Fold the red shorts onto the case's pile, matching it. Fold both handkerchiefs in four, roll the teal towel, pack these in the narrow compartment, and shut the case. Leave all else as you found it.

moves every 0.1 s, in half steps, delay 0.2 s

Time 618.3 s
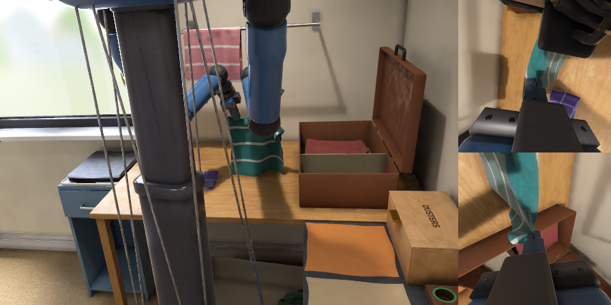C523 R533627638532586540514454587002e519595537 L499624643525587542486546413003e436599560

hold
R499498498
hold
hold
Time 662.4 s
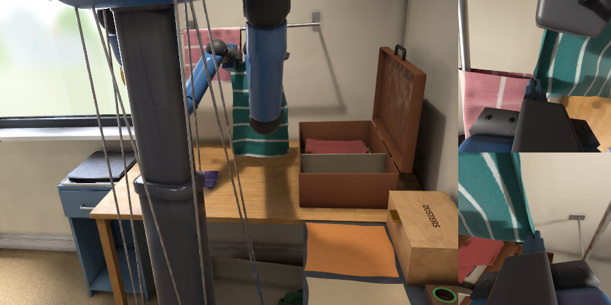C523 R541573655540538584506408539003e520594539 L505573661533538586494592462002e441597563

R497534503491500502500 L497536503490500503500
R495534494491502502500 L496534493491500502500
R493532482490502500500 L493532482491500502500
R492530475488500502500 L492528475488500502500
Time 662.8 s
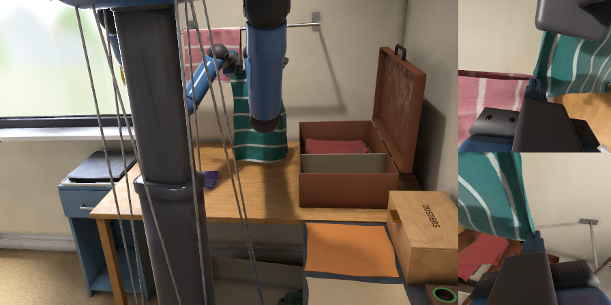C523 R540581657539544581507411545003e520594540 L504581663532545583492589455002e440597563

R493526470488500502500 L493526470488500502500
R493526467488500502500 L492526465488500502500
R493526464488500502500 L492526465488500502500
R492526462488500502500 L493526464487500503500
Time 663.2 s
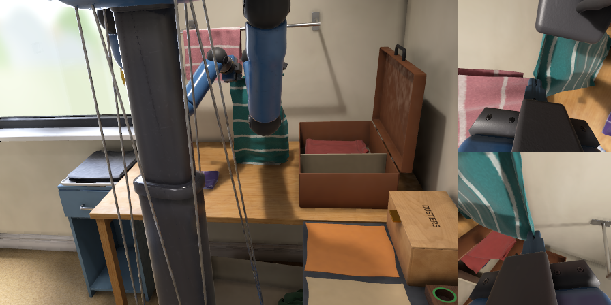C523 R539588652539551577508415552003e520596535 L503588657532552579491585448002e437598559

R492526462488500502500 L492528462487500503500
R492528465488500502500 L491528464488500502500
R493530464488500502500 L492530465488500502500
R493530464488500502500 L493530464488500502500
